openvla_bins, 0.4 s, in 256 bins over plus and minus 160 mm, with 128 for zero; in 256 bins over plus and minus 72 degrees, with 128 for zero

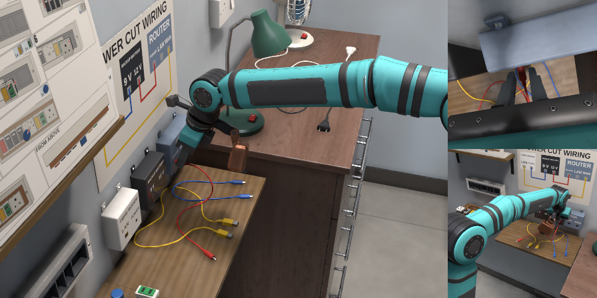R -102 25 1372, -34 70 63, 31 -55 78, 23. Base. Camera 921, 0 -82 -57

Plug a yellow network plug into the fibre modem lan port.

143 117 111 128 123 123 67 128 128 128
